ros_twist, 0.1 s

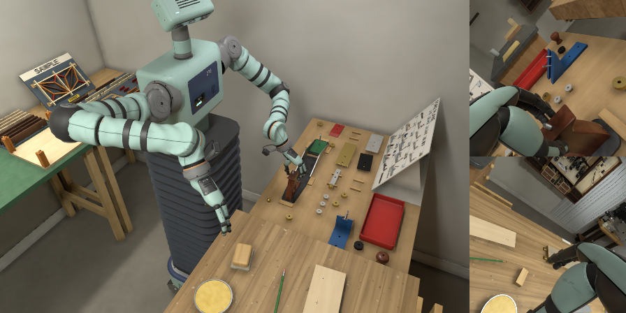R 397 -467 420, 0 0 -100, 87 -50 0, 81, tips 13 -10 103, 18 89 104, 3 90 105. L 401 77 116, -1 -1 -100, -100 1 1, 32, tips 13 -17 104, 20 -62 105, 5 -62 105. Base. Camera 742 -937 1081, -40 66 -63, 87 48 -5

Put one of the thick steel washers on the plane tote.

right_twist: {linear: {x: 0.000, y: 0.000, z: 0.000}, angular: {x: 0.00, y: 0.00, z: 0.00}}
right_gripper: {position: 0.081}
right_thumb: {thumb_x: 0.000, thumb_y: 0.000, thumb_z: 0.000}
right_index: {index_x: 0.000, index_y: 0.000, index_z: 0.000}
right_middle: {middle_x: 0.000, middle_y: 0.000, middle_z: 0.000}
left_twist: {linear: {x: 0.004, y: -0.005, z: 0.117}, angular: {x: 0.00, y: 0.00, z: 0.00}}
left_gripper: {position: 0.032}
left_thumb: {thumb_x: 0.000, thumb_y: 0.000, thumb_z: 0.000}
left_index: {index_x: 0.000, index_y: 0.000, index_z: 0.000}
left_middle: {middle_x: 0.000, middle_y: 0.000, middle_z: 0.000}
cmd_vel: {linear: {x: 0.000, y: 0.000}, angular: {z: 0.00}}
